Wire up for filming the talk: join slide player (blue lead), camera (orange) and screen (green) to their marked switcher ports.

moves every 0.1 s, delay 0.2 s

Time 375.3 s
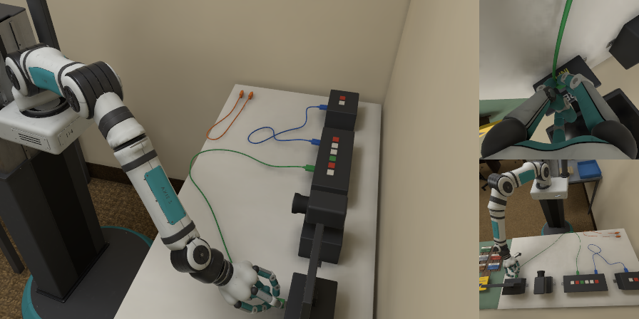C541 R519740397570571501571431488040t500528600i508495647m512517647r480528647l492491648e425623449

Ri482510486l507502496
Ri478508483
Ri478506484
R502497498500501499500
R502498498498502495500
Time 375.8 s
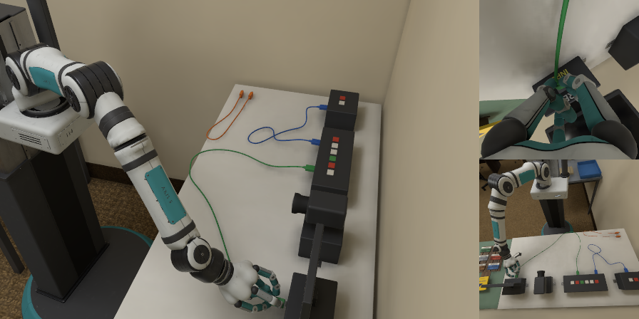C541 R519740398570572502571431489040t500528600i509500646m512517647r480528647l492491647e425623449

R502498497495504491500
R502498496495504490500
R504497496494502491500
R507496496490501491500i492501497
R509495496486501490500i489503494
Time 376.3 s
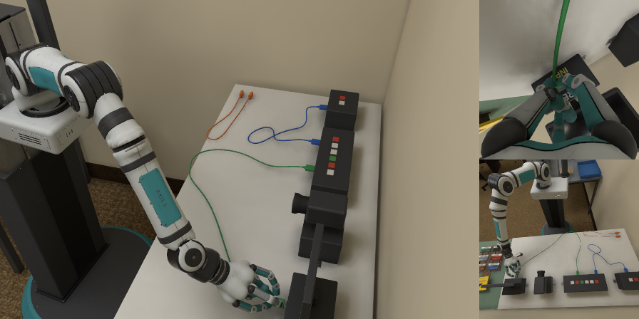C541 R519740398576565497564424490040t500528600i508498646m512517647r480528647l491489648e425623449

R510495496487501490500i484507491
R510495496490501491500i479511486
R512493495494500492500
R514491494
R515491492498501496500
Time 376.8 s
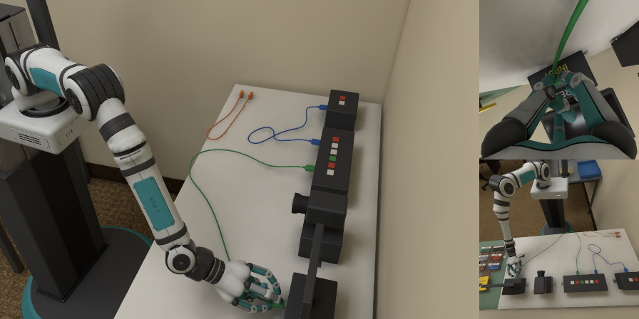C541 R520740398584552486553415504040t500528600i511492648m512517647r480528647l493482647e426625450

hold
R509492494
R503493495
R499494496
R497496497
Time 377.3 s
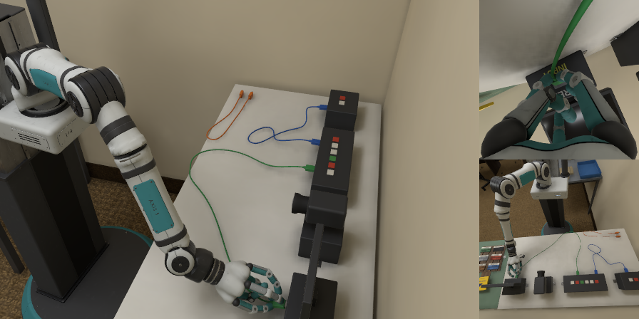C541 R521740398586550486551414505040t500528600i511491648m512517647r480528647l493481647e426627449

R499496497l507507496
Ri482505488l509502495
Ri483503490l510500495
Ri486503491
Ri491506493l503503499
